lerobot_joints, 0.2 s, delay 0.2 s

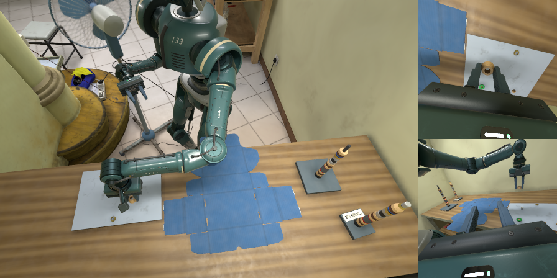R joints -12 14 -10 128 -87 67 -65, 301 -14 244, 12 99 0, 99 -12 1, 42. L joints 66 45 -63 77 68 -95 -96, 547 322 165, 3 4 -100, 84 -54 0, 27. Torso joints 465. Base. Camera 501 693 967, -35 -41 -84, -77 63 1
{"right_j1.pos": -12.1, "right_j2.pos": 14.5, "right_j3.pos": -9.5, "right_j4.pos": 128.5, "right_j5.pos": -87.0, "right_j6.pos": 67.5, "right_j7.pos": -65.2, "right_grip.pos": 38, "left_j1.pos": 65.7, "left_j2.pos": 44.5, "left_j3.pos": -62.7, "left_j4.pos": 76.8, "left_j5.pos": 68.3, "left_j6.pos": -94.8, "left_j7.pos": -95.7, "left_grip.pos": 25, "t1.pos": 465.4, "forward.pos": 0.0, "left.pos": 0.0, "turn_left.pos": 0.0}

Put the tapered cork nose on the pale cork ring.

{"right_j1.pos": -12.0, "right_j2.pos": 14.5, "right_j3.pos": -9.5, "right_j4.pos": 128.7, "right_j5.pos": -87.1, "right_j6.pos": 67.4, "right_j7.pos": -64.8, "right_grip.pos": 38, "left_j1.pos": 71.6, "left_j2.pos": 47.4, "left_j3.pos": -60.7, "left_j4.pos": 80.3, "left_j5.pos": 74.7, "left_j6.pos": -102.9, "left_j7.pos": -89.3, "left_grip.pos": 22, "t1.pos": 463.7, "forward.pos": -0.2, "left.pos": 0.1, "turn_left.pos": 0.0}
